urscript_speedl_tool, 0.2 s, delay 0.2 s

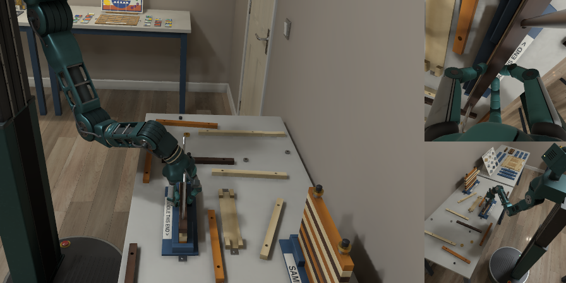R -49 780 986, 5 100 2, -100 5 -5, 22, tips 0 -25 152, 14 8 150, -15 8 150. Base. Camera 864, 3 50 87, 100 -6 0

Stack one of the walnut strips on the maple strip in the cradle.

speedl(in_tool([0.001, 0.000, 0.012, 0.00, 0.00, 0.00]), a=5)
rq_move(243)
set_thumb([0.000, 0.000, 0.000])
set_index([0.000, 0.000, 0.000])
set_middle([0.000, 0.000, 0.000])
set_base([0.000, 0.000, 0.00])
